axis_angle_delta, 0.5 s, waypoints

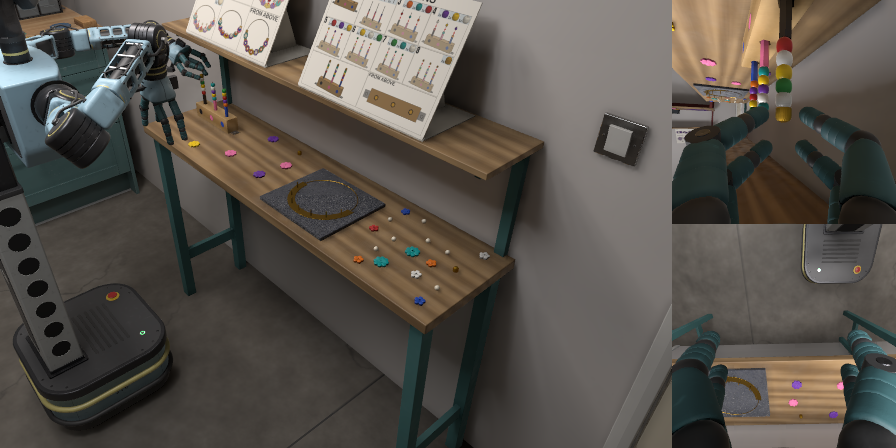R 251 -350 1071, 0 0 -100, 0 100 0, 112, tips 19 -66 131, 19 66 131, -19 66 131, -19 -66 131. L 648 161 974, 37 -80 -47, 91 42 -1, 26, tips 19 21 131, 19 -21 131, -19 -19 131, -19 19 131. Base. Camera -286 -1594 1706, 54 61 -58, 75 -66 1

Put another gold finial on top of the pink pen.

right position: 0.0 0.0 0.0; rotation: -0.81 -0.38 0.44 0.4; middle: 0.0 0.0 0.0; ring: 0.0 0.0 0.0
left position: -3.1 2.5 -0.2; rotation: 0.55 -0.54 -0.63 0.9; gripper: 2.8; thumb: 0.0 0.0 0.0; index: 0.0 0.0 0.0; middle: 0.0 -0.2 0.1; ring: 0.0 0.2 0.0
base: 0.0 0.0 0.0
